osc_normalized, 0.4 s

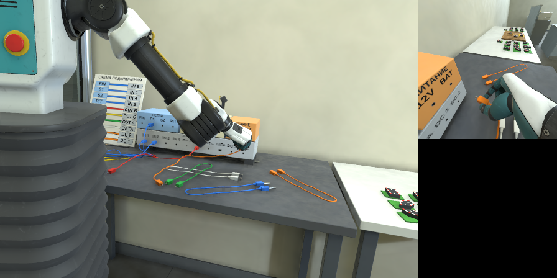R 398 -609 106, 55 -19 -81, -34 -94 -1, 5, tips 16 32 124, 16 58 126, 6 45 62, -10 43 56, -22 42 51. Base. Camera -725 -370 395, 97 -9 -23, -8 -100 6

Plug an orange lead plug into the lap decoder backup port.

[0.218, -0.028, -0.176, -0.013, -0.007, 0.099, 1.00, -0.009, 0.010, -0.006, 0.000, 0.000, 0.000, 0.000, 0.000, 0.000, 0.000, 0.000, 0.000, 0.000, 0.000, 0.000, 0.000, 0.000, 0.000]
